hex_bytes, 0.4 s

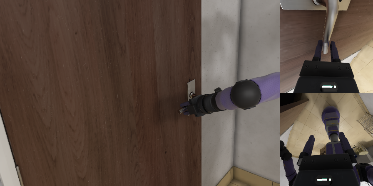R 526 678 1471, 0 100 0, 99 0 12, 68. L 106 844 1316, -62 50 61, 33 87 -38, 22. Camera 1861, -4 50 86, 100 7 0

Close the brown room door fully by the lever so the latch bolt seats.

7F880C7FD800800800000803803868800800800FF5
